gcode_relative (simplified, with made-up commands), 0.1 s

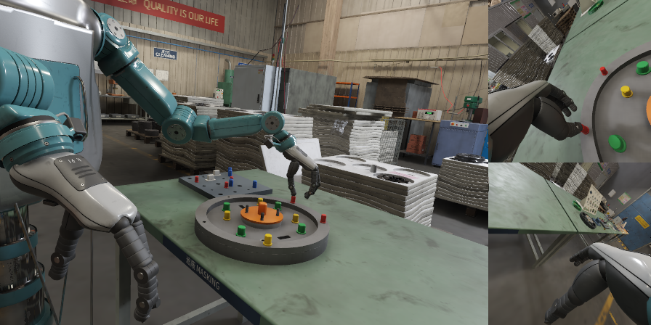R 473 -207 137, 0 0 -100, 100 0 0, 96, tips 15 -12 123, 21 106 124, 4 106 125. L 579 455 76, 0 -1 -100, -99 -17 0, 23, tips 16 -27 124, 24 -65 126, 6 -65 126. Base. Camera 693 -434 342, -31 93 -21, 94 34 9

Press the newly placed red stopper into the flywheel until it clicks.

T2 G91 G1 X0.4 Y0.3 Z-7.2 A0.0 B0.0 C0.0 S22.4
